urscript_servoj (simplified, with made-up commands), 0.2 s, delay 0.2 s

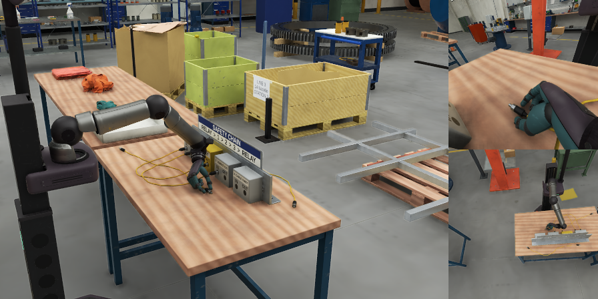R joints 6 81 29 59 112 -95 31, 591 -91 14, 26 -62 -74, -93 -37 -2, 14, tips 15 26 124, 15 67 125, 7 43 74, -10 40 66, -22 39 59. Torso joints 771. Base. Camera -187 -1751 915, 43 83 -37, 89 -46 0
servoj([0.0998, 1.4116, 0.5045, 1.0294, 1.9628, -1.6533, 0.5443])
rq_move(218)
set_thumb([0.015, 0.026, 0.124])
set_index([0.015, 0.067, 0.125])
set_middle([0.007, 0.043, 0.074])
set_ring([-0.010, 0.040, 0.066])
set_little([-0.022, 0.039, 0.059])
set_torso([0.771])
set_base([0.000, 0.000, 0.0000])

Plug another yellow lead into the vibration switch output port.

servoj([0.0994, 1.4135, 0.5042, 1.0269, 1.9618, -1.6510, 0.5429])
rq_move(242)
set_thumb([0.015, 0.033, 0.124])
set_index([0.015, 0.061, 0.126])
set_middle([0.006, 0.043, 0.074])
set_little([-0.021, 0.039, 0.059])
